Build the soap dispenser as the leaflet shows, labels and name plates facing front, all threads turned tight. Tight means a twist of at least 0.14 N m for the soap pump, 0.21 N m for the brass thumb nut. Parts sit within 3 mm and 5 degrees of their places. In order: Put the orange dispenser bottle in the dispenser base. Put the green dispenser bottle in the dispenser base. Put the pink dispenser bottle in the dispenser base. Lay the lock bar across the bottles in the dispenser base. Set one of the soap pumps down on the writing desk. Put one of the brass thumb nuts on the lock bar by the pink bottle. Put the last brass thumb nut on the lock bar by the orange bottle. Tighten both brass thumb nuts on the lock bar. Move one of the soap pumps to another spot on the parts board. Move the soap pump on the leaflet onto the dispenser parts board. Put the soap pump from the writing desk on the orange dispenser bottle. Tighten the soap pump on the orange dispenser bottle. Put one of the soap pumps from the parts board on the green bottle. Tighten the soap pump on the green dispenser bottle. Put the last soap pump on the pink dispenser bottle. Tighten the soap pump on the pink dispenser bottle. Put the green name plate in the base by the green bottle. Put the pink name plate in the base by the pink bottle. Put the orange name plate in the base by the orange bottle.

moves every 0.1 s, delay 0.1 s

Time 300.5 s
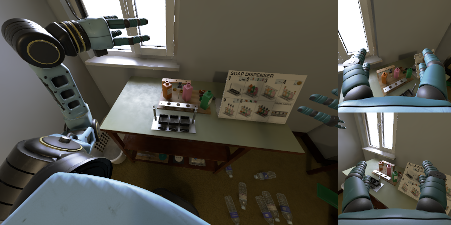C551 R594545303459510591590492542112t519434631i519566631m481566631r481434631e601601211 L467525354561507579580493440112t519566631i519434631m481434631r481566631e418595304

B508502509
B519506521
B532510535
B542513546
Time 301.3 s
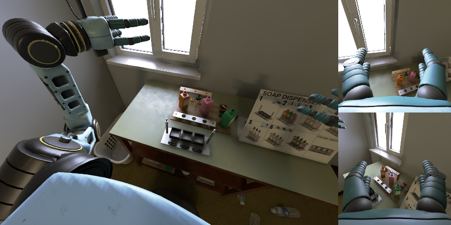C551 R593545303459510590590492542112t519434631i519566631m481566631r481434631e600601205 L467525354561508579580493440112t519566631i519434631m481434631r481566631e419595302

B539512543
B528509531
B515505517
hold
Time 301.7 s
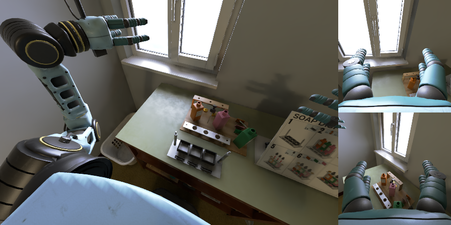C551 R593545302459510590590492542112t519434631i519566631m481566631r481434631e600601207 L467525353561508579579493440112t519566631i519434631m481434631r481566631e418595302

L500497494
hold
hold
hold
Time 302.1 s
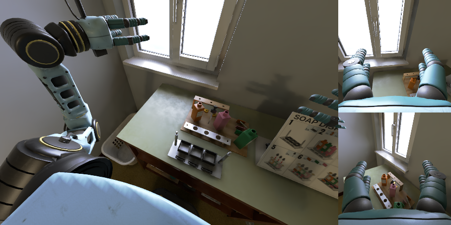C550 R593545303459509591590492542112t519434631i519566631m481566631r481434631e601601211 L467524354561507579580494440112t519566631i519434631m481434631r481566631e418595305

hold
hold
hold
hold
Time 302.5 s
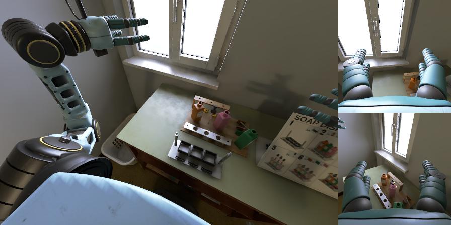C551 R593545303459510591590492542112t519434631i519566631m481566631r481434631e601601211 L467525354561507579580493440112t519566631i519434631m481434631r481566631e418595304

hold
hold
R499501499 L499501499
R499506498e500507500 L499506498e500507500
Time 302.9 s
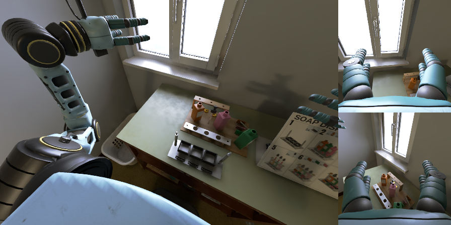C551 R593545303459510591590492542112t519434631i519566631m481566631r481434631e601601211 L467525354561507579580493440112t519566631i519434631m481434631r481566631e418595304

R500514498e500515500 L500514498e500515500
R500523499e500522500 L500523499e500523499
R500529500e497527499 L500529500e502529496
R499528499e498527499 L499528499e502529497
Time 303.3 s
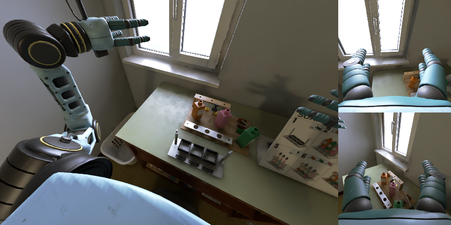C551 R594546303459510591590492542112t519434631i519566631m481566631r481434631e601600210 L467525354561507579580493440112t519566631i519434631m481434631r481566631e418594304

R499527499e499526499 L499527499e501527498
R499524499e500525500 L499525498e500525500
R500525499e500525500 L500525499e500525500
R500524499e501524501 L500524499e500524501
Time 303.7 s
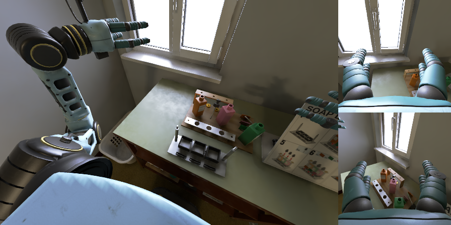C551 R593547303459510591590492542112t519434631i519566631m481566631r481434631e600601210 L467526354561507579580494440112t519566631i519434631m481434631r481566631e419596303

R500525499e500525500 L500524499e500525501
R500523499e501524501 L500523499e499524501
R500522499e501524501 L499523499e499523501
R499518499e504521503 L499519499e498519504
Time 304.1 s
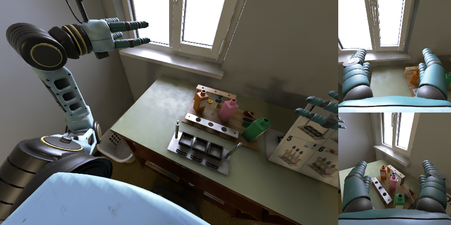C551 R594547303459510591590492542112t519434631i519566631m481566631r481434631e600601210 L467526354561507579580493440112t519566631i519434631m481434631r481566631e419595303

R499512499e504515502 L499512498e498512505
hold
hold
hold
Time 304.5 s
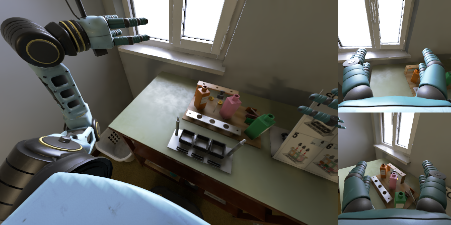C551 R593545303459510591590492542112t519434631i519566631m481566631r481434631e601601211 L467524354561508579580493440112t519566631i519434631m481434631r481566631e418595304

R503504491496500498500t500507500i500493500m500493500r500507500 L506507508499502502500t500493500i500507500m500507500r500493500
R506509484491500497500t500512500i500488500m500488500r500512500 L513515517497504505500t500488500i500512500m500512500r500488500
R510516475485499495500t500511500i500489500m500489500r500511500 L525524515495506508500t500488500i500512500m500512500r500488500
R513520468480499494500t500511499i500489499m500489499r500511499 L534531505494508510500t500489500i500511500m500511500r500489500
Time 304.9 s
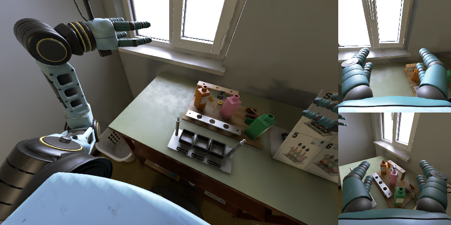C551 R595547300459517590590493543098t519443631i519558632m481558632r481442632e602600209 L470528358563511577578495438099t519557631i519442631m481442631r481558631e418595304

R516523462476498492500t500511500i500489500m500489500r500511500 L541536496493509511500t500489500i500511500m500511500r500489500
R517524460474498491500t500511500i500489500m500489500r500511500 L544539492493510512500t500489500i500511500m500511500r500489500
R516524462475498492500t500511500i500488500m500488500r500512500 L545541495492510513500t500495500i500505500m500505500r500495500
R514521466477499493500t500503500i500495500m500495500r500505500 L545541499492511513500t500494500i500510500m500510500r500490500
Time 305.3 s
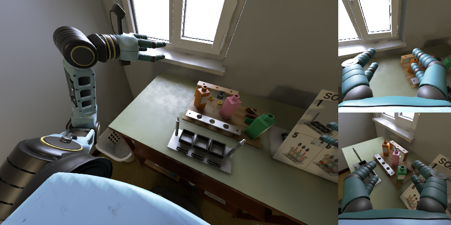C551 R601556287460544580589496546073t519456631i519545631m481545631r481455631e607594201 L485541357568526569571500430073t519544631i519454631m481454631r481546631e418595304

R510517473482499494500t500511499i500483499m500483499r500517499 L544541503491511513500t500497500i500504500m500504500r500496500
R507512480487499495500t500503500i500496500m500496500r500504500 L544541504492511513500i500504500m500504500r500496500
R504507489492499497500t500513499i500483498m500483498r500517498 L544541505492511513500t500491499i500513499m500513499r500487499
R502503495t500497500i500504500m500504500r500496500 L545541505492511513500t500499500i500502500m500502500r500498500
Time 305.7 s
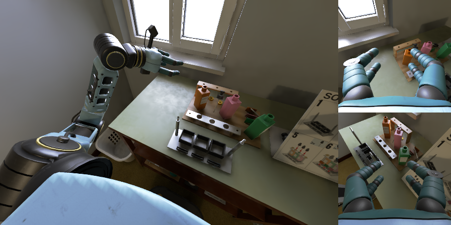C551 R605562278463562569588500547053t519465631i519534631m481534631r481466631e610589195 L501556359570544556561502421064t519540631i519460631m481460631r481540631e420593307

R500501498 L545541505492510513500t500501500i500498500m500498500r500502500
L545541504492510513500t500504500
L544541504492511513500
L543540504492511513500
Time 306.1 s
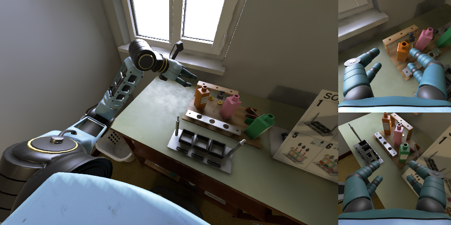C551 R605563277464564568588500547058t519462631i519537631m481537631r481463631e610588195 L517572361568561542551503414062t519539631i519461631m481461631r481539631e429591313

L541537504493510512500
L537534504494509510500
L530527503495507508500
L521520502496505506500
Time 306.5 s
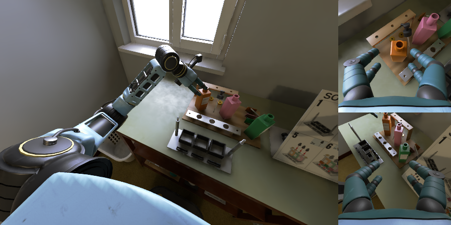C551 R605563277464564568588500547059t519462631i519538631m481538631r481462631e610588195 L532585363562573527539501408064t519540631i519460631m481460631r481540631e441589317

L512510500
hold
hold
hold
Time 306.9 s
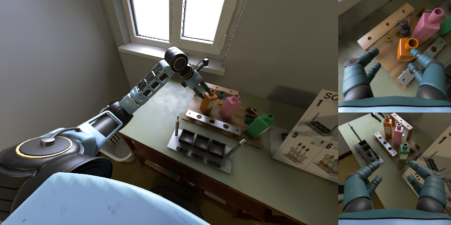C551 R605563277464564568588500547059t519462631i519538631m481538631r481462631e610588195 L536589363560576523536500407064t519540631i519460631m481460631r481540631e447588318

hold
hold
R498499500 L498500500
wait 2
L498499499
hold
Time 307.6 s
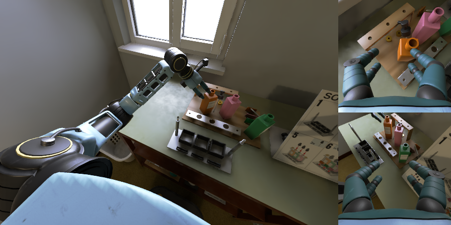C551 R605563277464564568588500547059t519462631i519538631m481538631r481462631e610588195 L536589363560576523536500407064t519540631i519460631m481460631r481540631e447588318

hold
hold
L502489496
L506480492500501500500
L513483484
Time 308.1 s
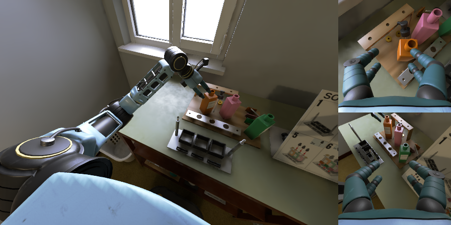C551 R605563277464564568588500547059t519462631i519538631m481538631r481462631e610588195 L536587362560576523536500407064t519540631i519460631m481460631r481540631e447588318

L517495478500502500500
L516509480
L510516486
L504514493
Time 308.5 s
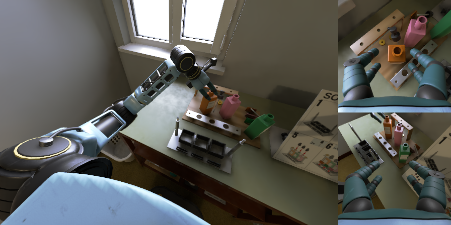C551 R605563277464564568588500547059t519462631i519538631m481538631r481462631e610588195 L542586356560577522535500406064t519540631i519460631m481460631r481540631e451587319

hold
L499501499
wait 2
L503506501
L506512503
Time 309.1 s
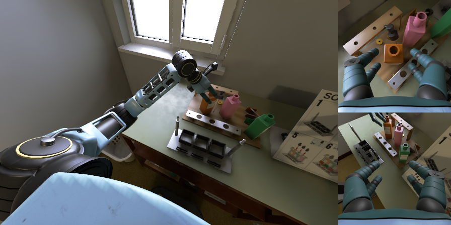C551 R605563277464564568588500547059t519462631i519538631m481538631r481462631e610588195 L543589355560576522535500406064t519540631i519460631m481460631r481540631e451589317

L509517503
L509517503
L507514502
L505510502
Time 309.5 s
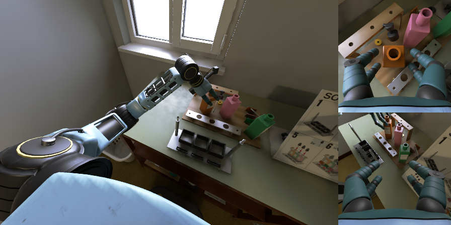C551 R605563277464564568588500547059t519462631i519538631m481538631r481462631e610588195 L546594356560577522534500406064t519540631i519460631m481460631r481540631e453590316

L502506501
hold
hold
hold
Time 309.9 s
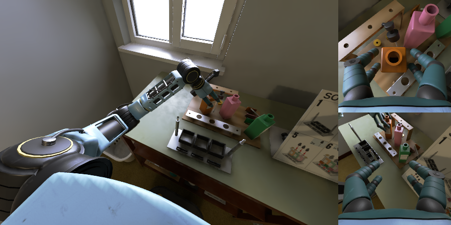C551 R605563277464564568588500547059t519462631i519538631m481538631r481462631e610588195 L548597357561576522535500406064t519540631i519460631m481460631r481540631e453591316

L499499499t500495500i500504500m500504500r500496500
hold
Lt500495500i500504500m500504500r500496500
Lt500495500i500505500m500505500r500495500
Lt500495500i500505500m500505500r500495500
Lt500495500i500505500m500505500r500495500
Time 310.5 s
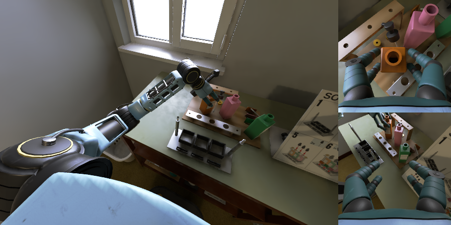C551 R605563277464564568588500547059t519462631i519538631m481538631r481462631e610588195 L548597357561576522535500406054t519534631i519464631m481464631r481536631e453591316

Lt500495500i500505500m500505500r500495500
Lt500500501i500501500m500501500r500495500
Lt500501500r500494500
Lt500496499i500506499m500506499r500495499
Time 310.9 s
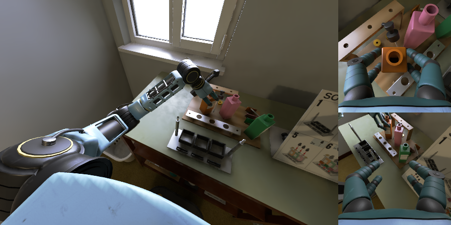C551 R605563277464564568588500547059t519462631i519538631m481538631r481462631e610588195 L548597357561576522535500406047t519531631i519467632m481467632r481531632e453591316

Lt500491498i500514497m500514497r500488497
Lt500486497i500521495m500522495r500480495
Lt500486497i500522495m500522495r500479494
Li500521495
L499497500
L499488500
L497478498500501500500
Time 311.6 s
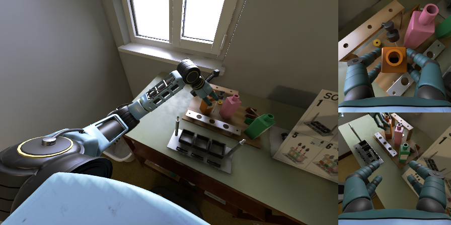C551 R605563277464564568588500547059t519462631i519538631m481538631r481462631e610588195 L548597357560576522535500406044t519529631i519468631m481469631r481529631e453591316

L490474488500506500500
L482476476500512500500
L472483464500518500500
L466490456500523500500
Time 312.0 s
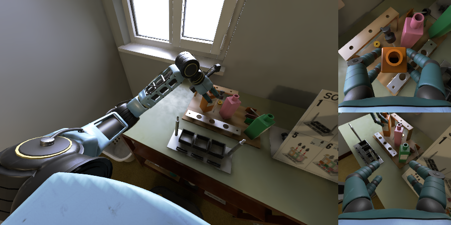C551 R605563277463564568588500547059t519462631i519538631m481538631r481462631e610588195 L545589353562577519529500404044t519529631i519468631m481469631r481529631e452589317

L463494452500526500500
L462495450500527500500e468506494
L462495449499527500500
L463495449499527500500
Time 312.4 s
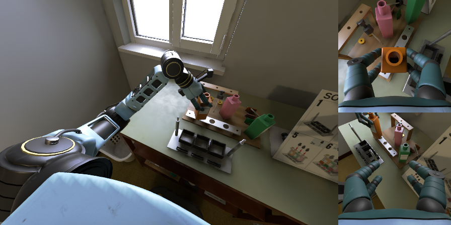C551 R605563277463564568588500547059t519462631i519538631m481538631r481462631e610588195 L533586336565576501500501400044t519529631i519468631m481469631r481529631e442592315

L465496452499526501500
L469498457499523501500
L477504469499517501500
L485510480499511500500
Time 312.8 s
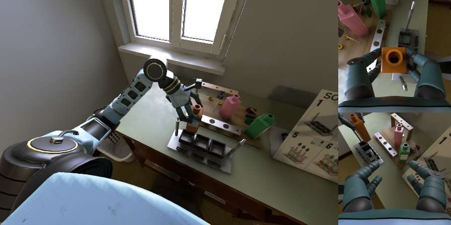C551 R605563277463564568588500547059t519462631i519538631m481538631r481462631e610588195 L521585319562576481470501405044t519529631i519468631m481469631r481529631e433593312

L493510490499506500500
hold
hold
hold
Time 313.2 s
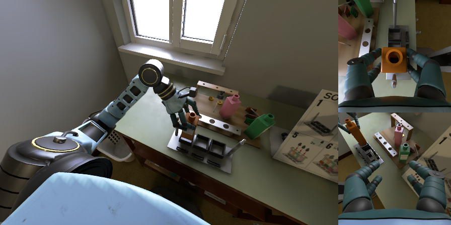C551 R605563277464564568588500547059t519462631i519538631m481538631r481462631e610588195 L518588314560576475461500408044t519529631i519468631m481469631r481529631e430595310

hold
L498503499500501500500
L498506499
L499509500500501500500
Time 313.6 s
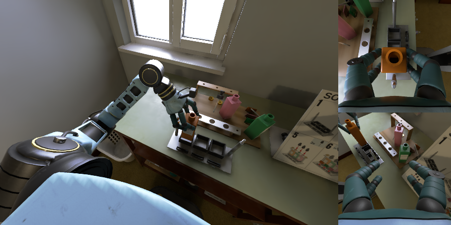C551 R605563277464564568588500547059t519462631i519538631m481538631r481462631e610588195 L518589313559576474460500408044t519529631i519468631m481469631r481529631e429595310

L499510500
L499513500
L499515499
L499515499
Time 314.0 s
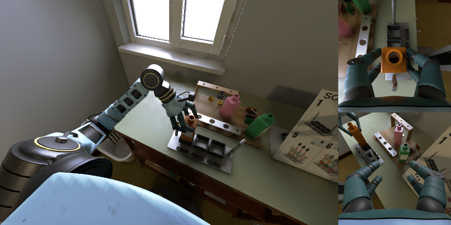C551 R605563277464564568588500547059t519462631i519538631m481538631r481462631e610588195 L518593314559576474460500409044t519529631i519468631m481469631r481529631e428596308

L499514499
L499510499
hold
hold
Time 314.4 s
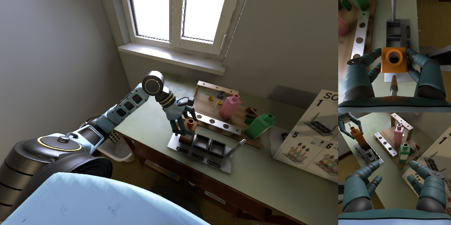C551 R605563277464564568588500547059t519462631i519538631m481538631r481462631e610588195 L518597313559576474460500409044t519529631i519468631m481469631r481529631e426598306

hold
Lt500493499i500511498m500511498r500490498
Lt500501500i500500501m500501500r500501500
Lt500502500i500498500m500498500r500502500
Lt500504500i500496500m500496500r500504500
Lt500504500i500496500m500496500r500504500
Li500497500
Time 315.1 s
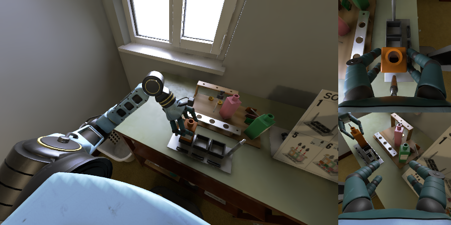C551 R605563277464564568588500547059t519462631i519538631m481538631r481462631e610588195 L518598313559576474460500409051t519532631i519465631m481465631r481532631e426598305

Lt500502500i500500499m500499500r500503500
Li500501500
Lt500501500i500501500m500501500
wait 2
L492491503
L484482507500501500500
